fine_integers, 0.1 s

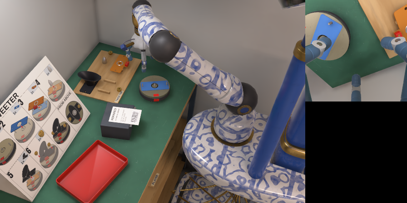R 499 -163 939, 0 1 -100, 51 -86 -1, 89, tips 0 -53 146, 46 26 146, -46 27 147. Base. Camera 27 888 1946, 25 -63 -74, -92 -39 1
49919,-16277,93862,-30163,-8252,17,8947,0,-5259,14649,4577,2604,14616,-4579,2659,14684,0,0,0

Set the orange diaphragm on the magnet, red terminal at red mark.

54742,-18161,94038,-30079,-8513,-115,9010,0,-5269,14648,4624,2620,14616,-4615,2692,14683,1,-10,0
